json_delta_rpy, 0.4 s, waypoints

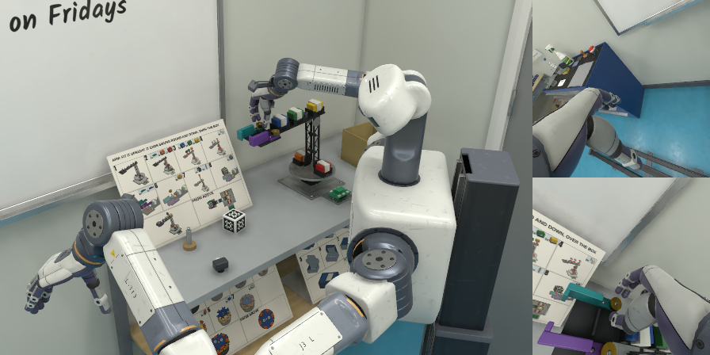R 452 -647 288, 6 -6 -100, 67 -74 8, 33, tips 15 23 124, 24 71 125, 6 71 125, -10 41 66, -22 39 60. L 599 309 332, 0 0 -100, -100 0 0, 96, tips 15 12 123, 21 -106 124, 4 -106 125, -13 -107 122, -28 -104 102. Base. Camera 121 1047 1039, 16 -86 -48, -98 -19 1

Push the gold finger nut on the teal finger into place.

{"right": {"position": {"x": 0.0, "y": 0.0, "z": -9.0}, "grip": 0.33, "thumb": {"thumb_x": 0.1, "thumb_y": 2.6, "thumb_z": 0.0}, "index": {"index_x": 0.0, "index_y": -2.5, "index_z": 0.0}, "middle": {"middle_x": 0.0, "middle_y": -2.5, "middle_z": 0.0}, "ring": {"ring_x": 0.0, "ring_y": 0.1, "ring_z": -0.2}, "little": {"little_x": 0.6, "little_y": 0.1, "little_z": -0.7}}, "left": {"position": {"x": -0.2, "y": 0.0, "z": 0.1}}}
